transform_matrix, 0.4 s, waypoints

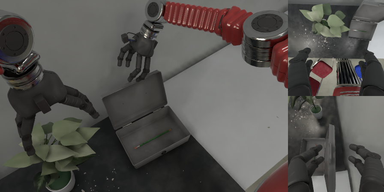R 715 -136 264, 10 56 -82, 99 -10 5, 69, tips 18 -43 147, 18 43 147, -18 43 147, -18 -43 147. L 491 144 445, 0 0 -100, 0 -100 0, 126, tips 18 74 147, 18 -74 147, -18 -74 147, -18 74 147. Camera 136 110 860, 57 -29 -77, -55 -83 -10
right matrix: 0.055 0.993 0.102 0.715 0.819 -0.104 0.565 -0.136 0.572 0.052 -0.819 0.264; gripper: 0.069; thumb: 0.018 -0.043 0.147; index: 0.018 0.043 0.147; middle: -0.018 0.043 0.147; ring: -0.018 -0.043 0.147
left matrix: 1.000 0.000 -0.002 0.491 0.000 -1.000 -0.001 0.144 -0.002 0.001 -1.000 0.445; gripper: 0.126; thumb: 0.018 0.074 0.147; index: 0.018 -0.074 0.147; middle: -0.018 -0.074 0.147; ring: -0.018 0.074 0.147

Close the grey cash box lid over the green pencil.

right matrix: 0.054 0.993 0.101 0.707 0.819 -0.102 0.565 -0.135 0.571 0.052 -0.819 0.239; gripper: 0.052; thumb: 0.018 -0.032 0.147; index: 0.018 0.032 0.147; middle: -0.018 0.032 0.147; ring: -0.018 -0.032 0.147
left matrix: 1.000 0.000 -0.001 0.491 0.000 -1.000 0.000 0.144 -0.001 0.000 -1.000 0.445
